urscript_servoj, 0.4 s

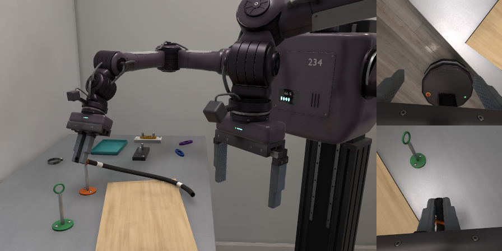R joints 96 69 -97 91 -57 6 -95, 606 -341 107, 46 27 -85, 50 -87 0, 11. L joints 128 27 -120 100 -73 31 159, 489 124 168, 0 0 -100, 0 -100 0, 110. Torso joints 642. Camera 884 448 407, -61 -75 -25, -77 63 1
servoj([1.6758, 1.2020, -1.6859, 1.5940, -0.9902, 0.0990, -1.6655]) # right
rq_move(229) # right
servoj([2.2331, 0.4633, -2.1006, 1.7415, -1.2706, 0.5377, 2.7722]) # left
rq_move(0) # left
set_torso([0.642])

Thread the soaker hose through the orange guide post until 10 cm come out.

servoj([1.6826, 1.0774, -1.6811, 1.4512, -1.0092, 0.1595, -1.7273]) # right
rq_move(238) # right
servoj([2.2322, 0.4630, -2.1017, 1.7393, -1.2703, 0.5380, 2.7704]) # left
